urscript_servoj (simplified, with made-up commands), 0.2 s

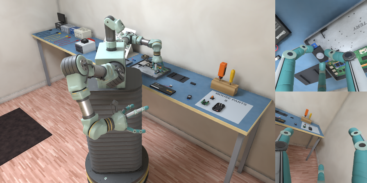R joints 32 136 -108 118 15 96 85, 177 -486 1100, 88 47 -8, 47 -88 -4, 142, tips 0 -82 147, 71 41 147, -71 41 147. L joints 51 79 -56 121 -131 104 139, 369 402 879, 4 -5 -100, -66 74 -7, 36, tips 0 18 144, 28 -14 146, -26 -11 146. Torso joints 345. Base. Camera 137 -1358 1788, 3 84 -53, 100 -4 -1
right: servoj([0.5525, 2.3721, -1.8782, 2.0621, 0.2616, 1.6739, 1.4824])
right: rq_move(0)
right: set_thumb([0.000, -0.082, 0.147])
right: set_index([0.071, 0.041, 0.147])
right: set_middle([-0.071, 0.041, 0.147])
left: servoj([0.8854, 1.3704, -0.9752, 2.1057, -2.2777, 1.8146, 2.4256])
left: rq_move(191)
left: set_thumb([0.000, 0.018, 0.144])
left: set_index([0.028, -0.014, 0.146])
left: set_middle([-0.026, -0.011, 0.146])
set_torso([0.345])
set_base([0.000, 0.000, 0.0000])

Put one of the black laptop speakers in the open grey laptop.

left: servoj([0.8647, 1.3619, -0.9808, 2.1073, -2.2878, 1.7916, 2.4451])
left: rq_move(218)
left: set_thumb([0.000, 0.014, 0.143])
left: set_index([0.009, -0.009, 0.140])
left: set_middle([-0.009, -0.008, 0.140])
set_base([0.000, 0.000, -0.0001])
